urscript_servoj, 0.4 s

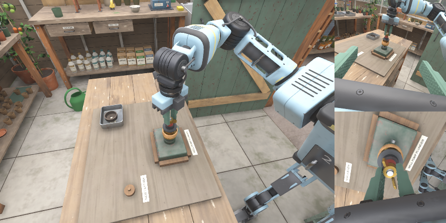R joints -9 122 42 95 -65 87 97, 496 -415 177, 0 2 -100, -95 -31 0, 22. L joints 68 29 -7 131 -81 69 -11, 413 92 293, 15 -99 -7, -99 -15 0, 110. Torso joints 379. Base. Camera 677 -74 604, -31 -63 -71, -90 44 1
servoj([-0.1607, 2.1254, 0.7377, 1.6549, -1.1307, 1.5211, 1.6942]) # right
rq_move(205) # right
servoj([1.1850, 0.5039, -0.1172, 2.2889, -1.4223, 1.1966, -0.2006]) # left
rq_move(0) # left
set_torso([0.379])
set_base([0.000, 0.000, 0.0000])

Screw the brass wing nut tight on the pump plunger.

servoj([-0.1615, 2.1269, 0.7378, 1.6544, -1.1303, 1.5205, 1.6935]) # right
rq_move(117) # right
set_base([0.000, 0.000, -0.0002])
